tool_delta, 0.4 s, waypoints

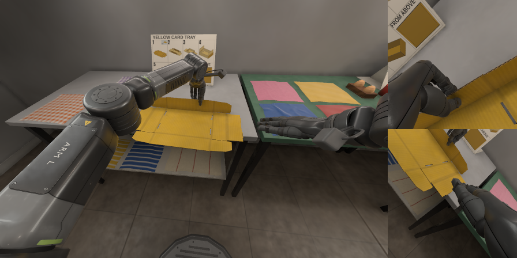R 244 311 221, 0 100 0, -28 0 96, 29, tips 56 103 74, 26 141 100, 5 154 102, -18 145 97, -40 123 85. L 28 376 566, -1 100 -9, -15 -10 -98, 0, tips 15 -35 125, 21 -48 125, 4 -51 124, -13 -49 122, -27 -52 109. Base. Head 6 36. Camera 1265, -1 71 70, 100 2 0

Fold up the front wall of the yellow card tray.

R500500500500500500499t500500500i501502497m500500500r500499500l500500500 L496498501501500498500t501486495i500504498m500500500r501505498l500501500 B500500500
